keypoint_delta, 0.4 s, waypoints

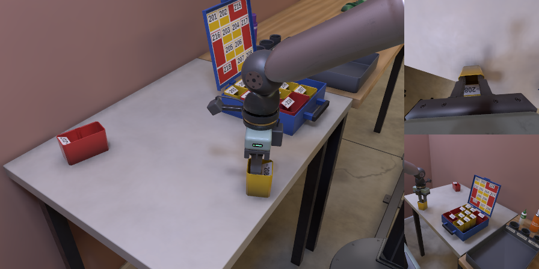R 97 488 565, -1 100 0, 18 0 98, 29. Camera 540, -2 57 82, 100 3 0

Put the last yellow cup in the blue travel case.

R501473504500501495499501505
